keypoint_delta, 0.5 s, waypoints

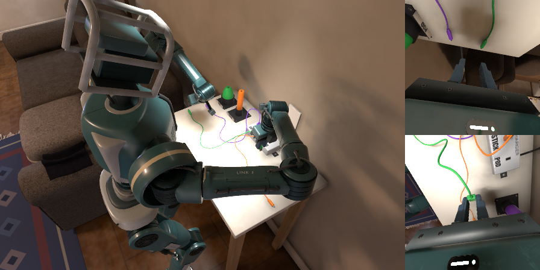R 213 836 674, -9 99 10, 91 4 42, 17. L -50 896 998, -24 77 59, -92 1 -40, 34. Base. Camera 995, -2 75 66, 100 2 0

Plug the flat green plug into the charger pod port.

R557537534481473584449471571 L469544504492480519493481518 B500500500
